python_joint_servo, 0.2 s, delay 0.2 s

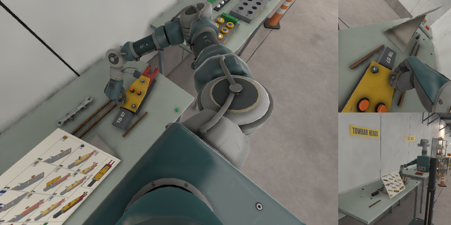R joints 73 50 -98 95 -66 53 109, 463 -105 63, -1 0 -100, -20 98 0, 4, tips 15 34 125, 15 62 125, 6 45 63, -10 43 56, -22 42 51. Torso joints 793. Base. Head -49 69. Camera 91 -47 638, 23 -27 -93, -76 -65 0
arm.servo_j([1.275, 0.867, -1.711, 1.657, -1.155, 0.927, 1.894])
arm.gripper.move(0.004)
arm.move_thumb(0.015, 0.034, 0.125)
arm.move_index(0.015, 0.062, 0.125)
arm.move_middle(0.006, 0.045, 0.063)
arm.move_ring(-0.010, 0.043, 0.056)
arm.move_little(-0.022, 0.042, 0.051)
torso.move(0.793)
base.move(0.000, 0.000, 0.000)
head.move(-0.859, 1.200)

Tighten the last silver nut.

arm.servo_j([1.297, 0.637, -1.697, 1.401, -1.108, 1.423, 1.251])
arm.gripper.move(0.009)
arm.move_thumb(0.016, 0.030, 0.125)
arm.move_index(0.015, 0.066, 0.125)
arm.move_little(-0.021, 0.041, 0.051)
head.move(-0.858, 1.200)
